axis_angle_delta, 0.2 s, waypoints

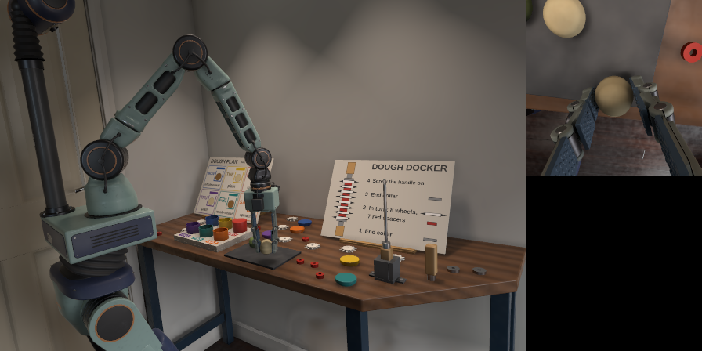R 417 -180 60, 1 0 -100, 52 -86 1, 40. Base. Camera -298 -1020 472, 65 74 -17, 74 -66 -8

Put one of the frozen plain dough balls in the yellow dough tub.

position: 1.8 6.3 5.1; rotation: 0.03 0.02 1.00 6.5; gripper: 4.0
base: 0.0 0.0 0.0
